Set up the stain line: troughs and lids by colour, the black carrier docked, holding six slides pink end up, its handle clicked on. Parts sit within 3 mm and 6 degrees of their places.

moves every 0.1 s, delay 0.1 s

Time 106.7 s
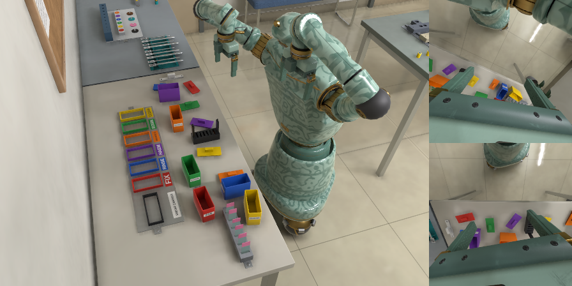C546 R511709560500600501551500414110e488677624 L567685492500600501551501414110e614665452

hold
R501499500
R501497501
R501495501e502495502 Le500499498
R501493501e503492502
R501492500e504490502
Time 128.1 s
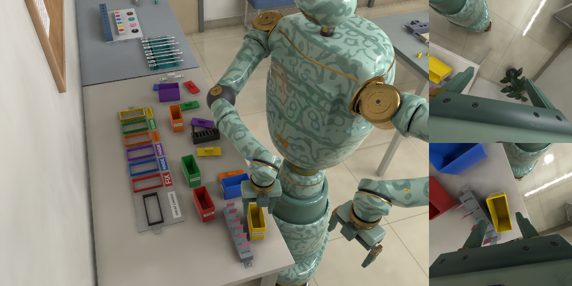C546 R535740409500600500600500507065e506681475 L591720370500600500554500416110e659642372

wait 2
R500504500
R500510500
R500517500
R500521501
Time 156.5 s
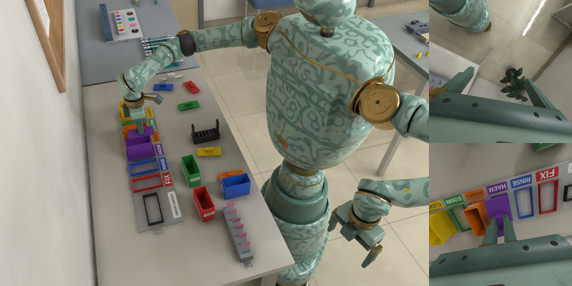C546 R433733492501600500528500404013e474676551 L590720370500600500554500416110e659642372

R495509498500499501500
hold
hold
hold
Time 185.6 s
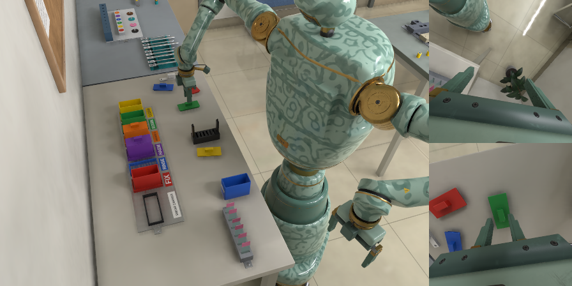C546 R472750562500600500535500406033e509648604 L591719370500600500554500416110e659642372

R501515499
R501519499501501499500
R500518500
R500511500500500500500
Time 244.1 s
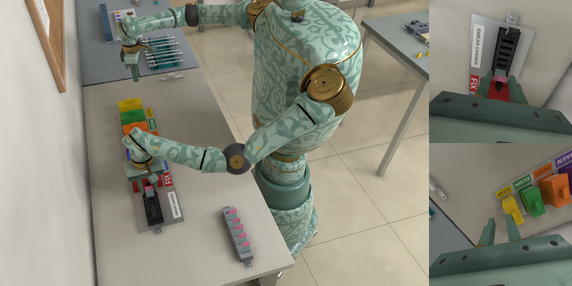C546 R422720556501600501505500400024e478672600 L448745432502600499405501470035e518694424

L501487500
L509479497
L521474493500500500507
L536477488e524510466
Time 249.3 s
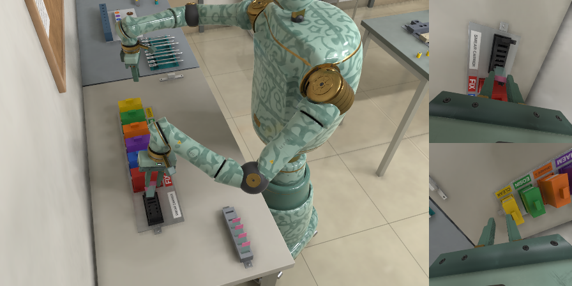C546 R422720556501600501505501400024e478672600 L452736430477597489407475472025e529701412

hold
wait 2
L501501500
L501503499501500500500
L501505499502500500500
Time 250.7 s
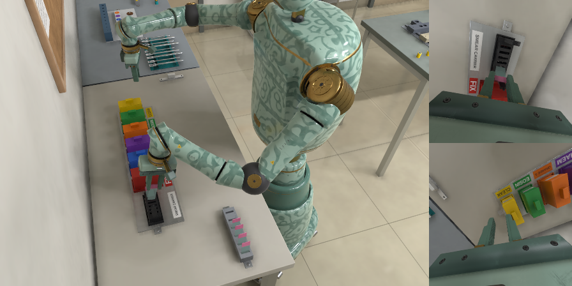C546 R422720556501600501505501400024e478672600 L452739430480598492407479471025e529702413

L497501499502500494500
L498502499502500494500
L498502499502500494500
L497503500501500495500
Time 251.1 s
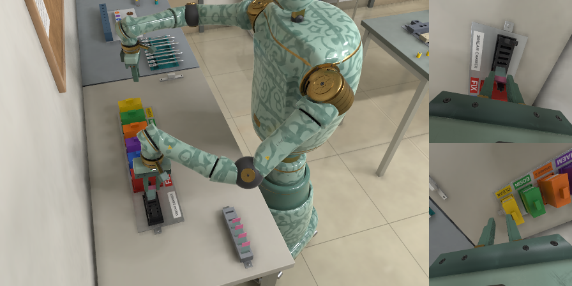C546 R422720556501600501505501400024e478672600 L451740429490599495405489470025e525698415

L497503499501500496500
L498504499501500496500
L499504499501500496500
L499504500501500497500
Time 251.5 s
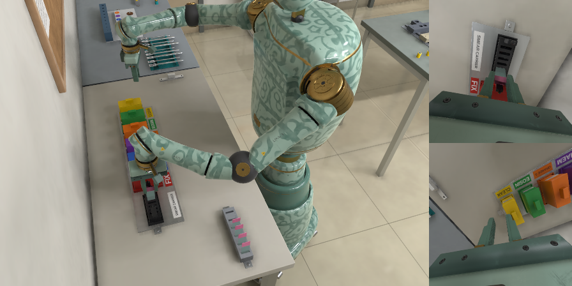C546 R422720556501600501505501400024e478672600 L450742429497600497405496470025e521696418

L499505500501500498500
L499505500500500498500
L500503500
L500501500
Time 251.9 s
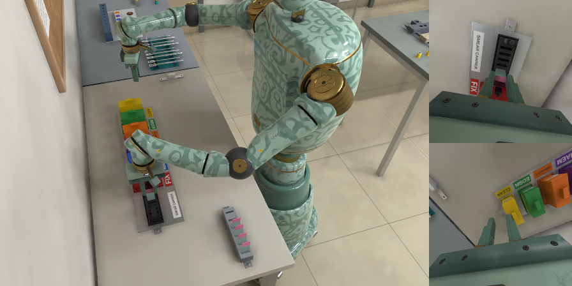C546 R422720556501600501505501400024e478672600 L449744429501600499405501470025e519694420

hold
hold
L501500500501500500510
hold
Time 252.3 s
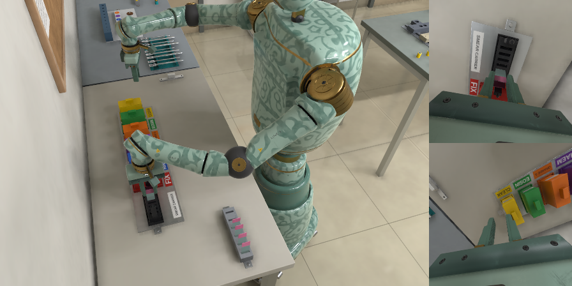C546 R422720556501600501505500400024e478672600 L449745429501600498405501470026e519694420

hold
L500499500
L500498500
L500492500
L503485499500500500507
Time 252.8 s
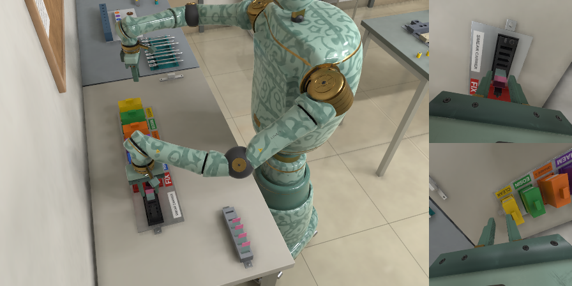C546 R422720556501600501505500400024e478672600 L449744429501600499405501470035e519694420

L516479494
L532478488
L546484482501500500500
L555492479
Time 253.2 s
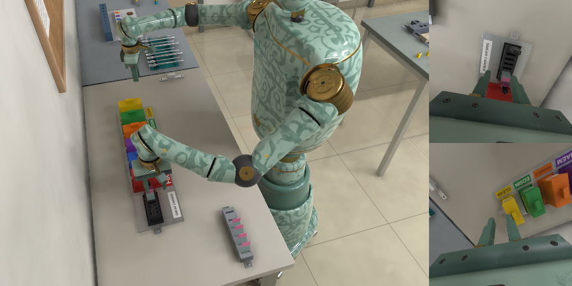C546 R421720556501600500505500400024e478672600 L457736426500600499404500470042e523696414

L560497478502500499500
L561499477502500499500
L561500477502500499500e555501463
L561500478502500499500
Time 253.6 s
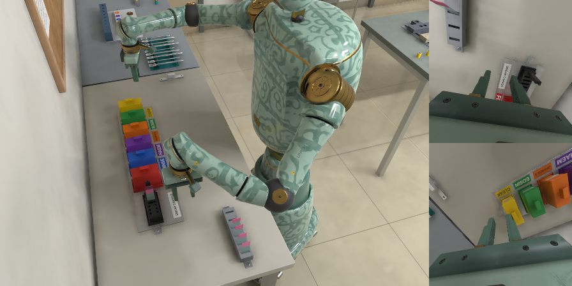C546 R422720556501600500505500400024e478672600 L482734417500600500404500471042e543699395

L561501478502499499500
L560502477
L557503478502500499500e561489482
L550505481
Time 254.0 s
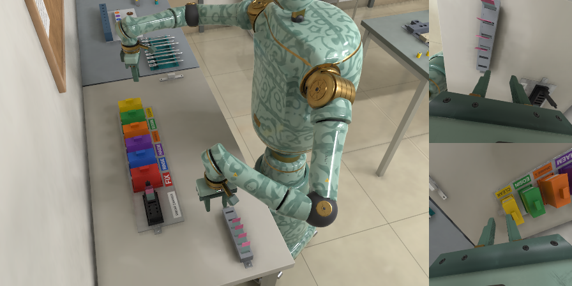C546 R422720556501600500505500400024e478672600 L507734408500600502404500470042e569697383

L537508486
L522508492
L509505496
L503502498
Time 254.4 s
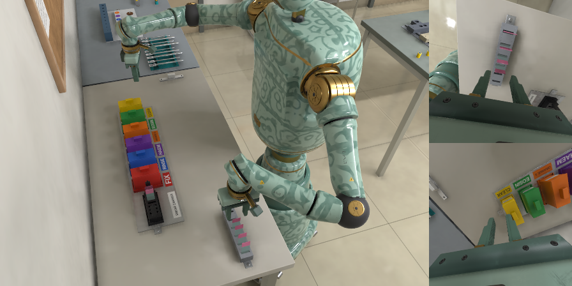C546 R422720556501600500505500400024e478672600 L520737404500600503404501471042e587693380

hold
hold
hold
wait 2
L500507501500500501500
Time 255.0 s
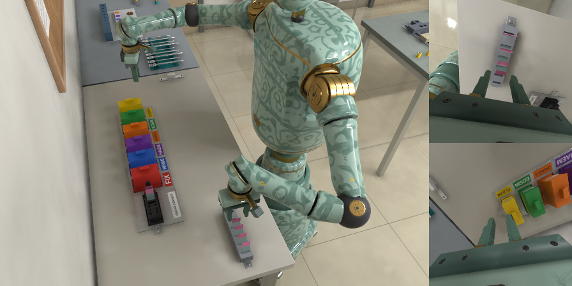C546 R422720556501600501505501400024e478672600 L520737403500600503404501471042e587693380

L500514502
L501518502
L501516501e503514509
L500510500
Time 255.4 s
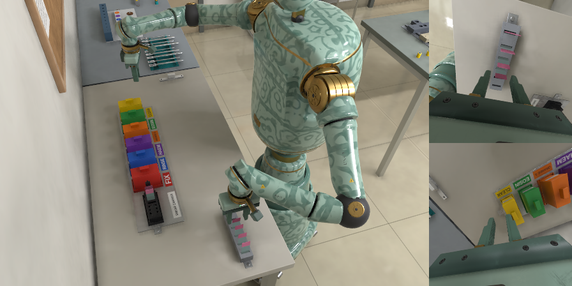C546 R422720556501600501505500400024e478672600 L520743404500600503404501471042e588696382

L500504500500499500480
hold
L501499501500500500500
hold
L500498500
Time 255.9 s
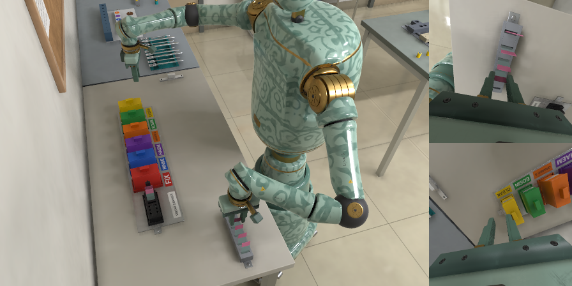C546 R422720556501600501505500400024e478672600 L520745404500600503405501470025e589699384

L500493500
L500485500
L500474500
L498466501
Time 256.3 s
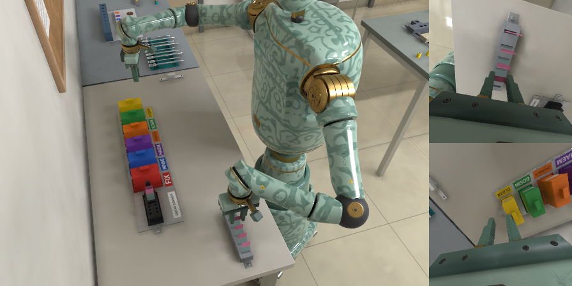C546 R422720556501600501505501400024e478672600 L520742404500600503404501470025e588696382

L485467505499500502500
L470474511498500503500e464500500
L455485517498500504500e452513510
L447494520497500506500e447519518
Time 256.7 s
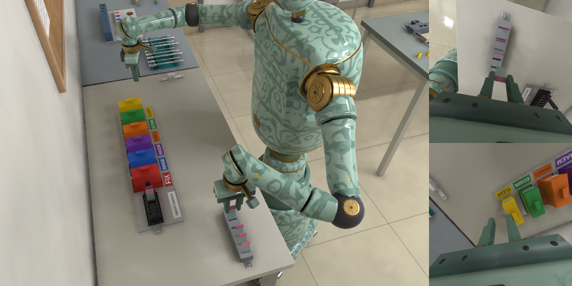C546 R422720556500600501505501400024e478672600 L514729406498600501405498470025e580691379

L444501521497500507500e448520523
L444503522497500507500e450519528
L443503522497500507500e453517533
L443504521496500507500e455516537
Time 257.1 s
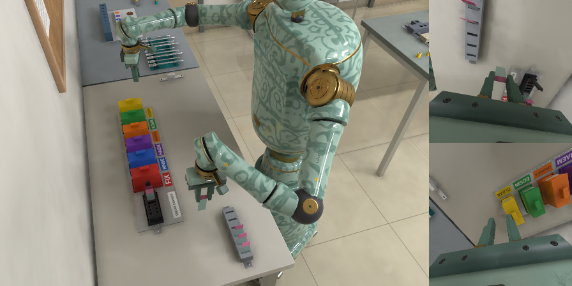C546 R422720556501600501505501400024e478672600 L491729414490599498405490470025e558698387

L444505521496500507500e459514539
L446506521497500507500e462511540
L450507519497500506500
L457509516497499506500
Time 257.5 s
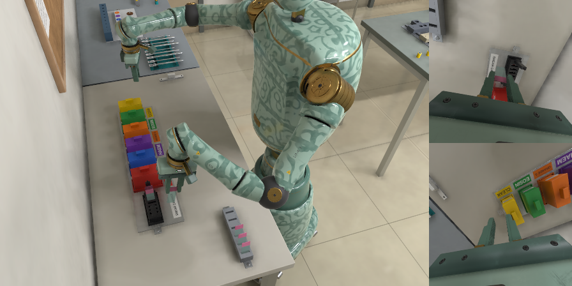C546 R422720556501600501505501400024e478672600 L467731422482598493406481471025e539703403

L470510511498500505500
L483510506499500503500
L494507502
hold
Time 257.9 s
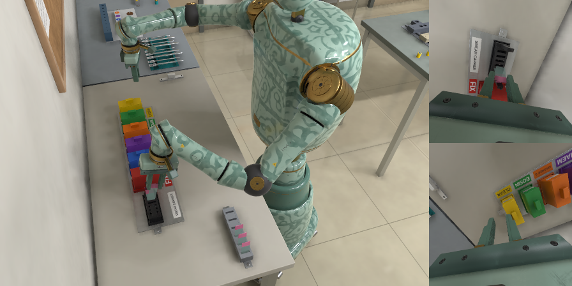C546 R421720556501600501505501400024e478672600 L453735427477597490408475471025e531703412

hold
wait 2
L500500500
hold
hold
